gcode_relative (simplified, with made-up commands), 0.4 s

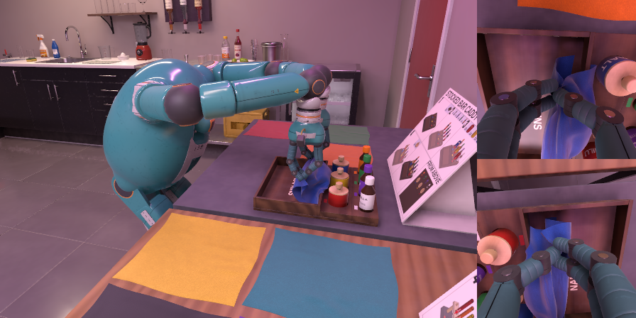R 561 -293 101, -3 0 -100, -100 0 3, 0, tips 0 -4 145, 12 4 147, -12 1 145. L 562 -111 87, -2 0 -100, 100 0 -2, 0, tips 0 4 142, 12 -6 145, -12 -7 146. Base. Camera 665 -1117 485, -30 87 -38, 95 32 -2

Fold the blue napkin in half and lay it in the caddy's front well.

T1 G91 G1 X-24.0 Y-1.1 Z-22.8 A0.0 B1.6 C0.0 S0.0
T2 G91 G1 X-21.2 Y-0.2 Z-19.2 A0.0 B1.6 C0.0 S0.0
